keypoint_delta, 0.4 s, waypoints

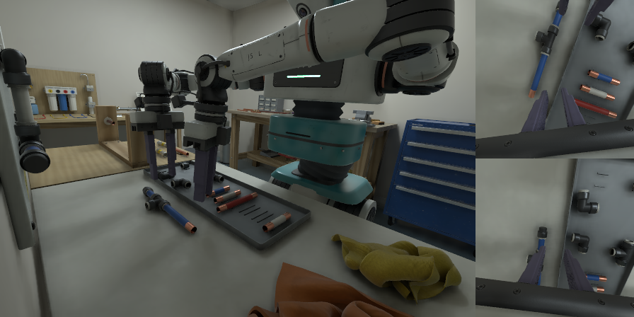R -194 214 576, 8 99 -9, 73 0 68, 40. L -68 217 470, -7 100 2, 30 0 95, 29. Base. Camera 282, 1 27 96, 100 -5 0

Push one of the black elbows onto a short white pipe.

R517485555487503515488502514 L536499575476501490549502495
